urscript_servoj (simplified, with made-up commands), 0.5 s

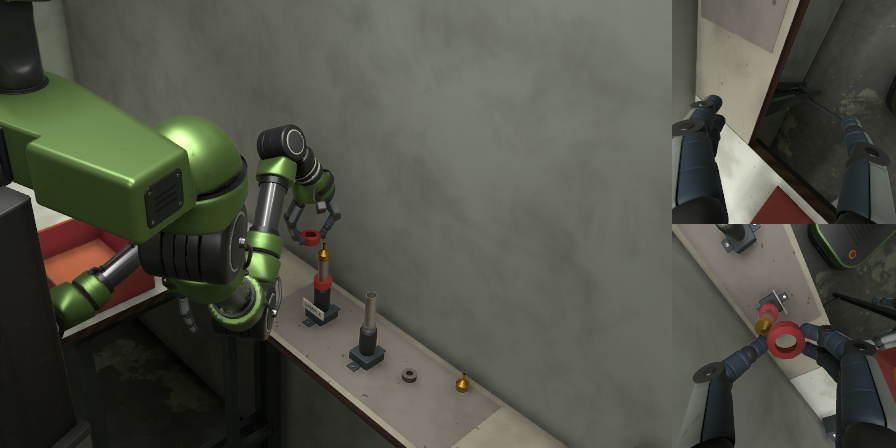R joints -20 30 96 145 103 47, 622 -86 1085, -1 2 -100, -74 67 1, 32, tips 0 -24 145, 12 25 147, -12 25 146. L joints -12 -1 108 10 -113 13, 501 110 903, 52 -13 -84, -85 -4 -52, 126, tips 0 75 145, 12 -74 147, -12 -74 147. Torso joints 700. Base. Camera -566 -773 2027, 74 39 -55, 49 -87 4
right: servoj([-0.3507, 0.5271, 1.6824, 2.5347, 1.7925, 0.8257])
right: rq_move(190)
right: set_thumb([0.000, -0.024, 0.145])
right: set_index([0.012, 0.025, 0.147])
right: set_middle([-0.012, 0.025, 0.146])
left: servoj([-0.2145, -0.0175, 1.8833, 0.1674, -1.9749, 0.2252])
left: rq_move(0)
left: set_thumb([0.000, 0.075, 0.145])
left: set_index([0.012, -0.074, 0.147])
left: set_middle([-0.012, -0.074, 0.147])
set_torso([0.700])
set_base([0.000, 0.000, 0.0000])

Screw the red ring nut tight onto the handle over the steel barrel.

right: servoj([-0.1091, 0.3688, 1.9494, 2.6835, 1.7680, 0.5504])
right: rq_move(220)
right: set_thumb([0.000, -0.008, 0.140])
right: set_index([0.012, 0.010, 0.143])
right: set_middle([-0.012, 0.011, 0.143])
left: servoj([-0.2147, -0.0166, 1.8818, 0.1669, -1.9746, 0.2255])
